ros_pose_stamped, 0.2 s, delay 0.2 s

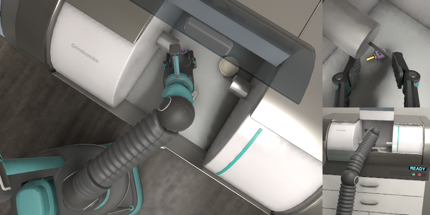R 512 342 1065, 24 70 -67, 97 -16 18, 46. Camera 403 107 1905, 3 13 -99, 98 -21 1
pose: {position: {x: 0.5115, y: 0.3417, z: 1.0649}, orientation: {x: -0.672, y: -0.620, z: -0.356, w: 0.195}}
gripper: {position: 0.0457}

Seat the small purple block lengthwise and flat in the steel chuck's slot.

pose: {position: {x: 0.5141, y: 0.3524, z: 1.0597}, orientation: {x: -0.673, y: -0.619, z: -0.356, w: 0.195}}
